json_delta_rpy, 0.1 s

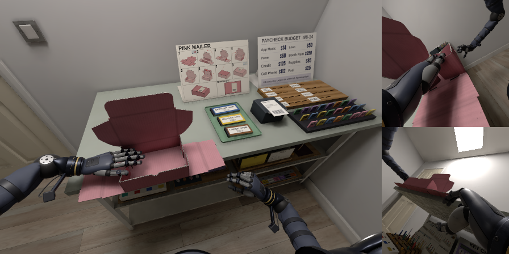R 383 -235 719, 55 80 -24, 13 20 97, 52, tips 15 13 124, 24 80 126, 7 80 125, -10 40 66, -21 39 59. L 452 167 800, -3 -51 -86, -11 86 -50, 29, tips 55 -104 74, 27 -143 97, 5 -154 102, -18 -145 97, -40 -123 85. Base. Head -12 45. Camera 126 -18 1330, 70 -14 -70, -20 -98 0

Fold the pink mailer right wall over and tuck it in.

{"right": {"position": {"x": 7.2, "y": 6.7, "z": 0.4}, "rotation": {"roll": 0.3, "pitch": -0.1, "yaw": 0.0}}, "left": {"grip": 0.39}}
